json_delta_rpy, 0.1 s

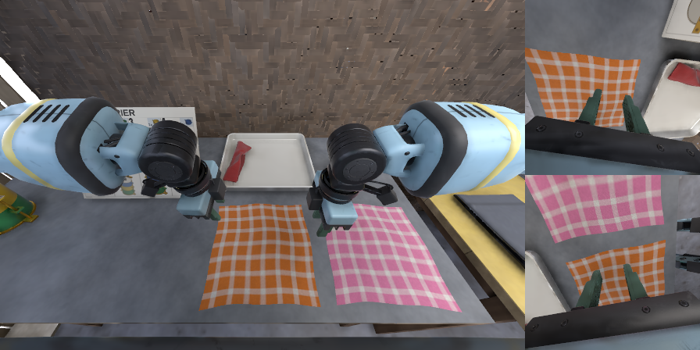R 405 -135 929, 0 1 -100, -100 0 0, 37. L 442 112 937, 17 -12 -98, 98 -8 19, 36. Base. Head 0 46. Camera 197 0 1305, 70 0 -72, 0 -100 0

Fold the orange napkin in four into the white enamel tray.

{"left": {"position": {"x": -8.3, "y": 4.8, "z": -0.7}, "rotation": {"roll": 1.3, "pitch": 2.3, "yaw": 0.9}}}
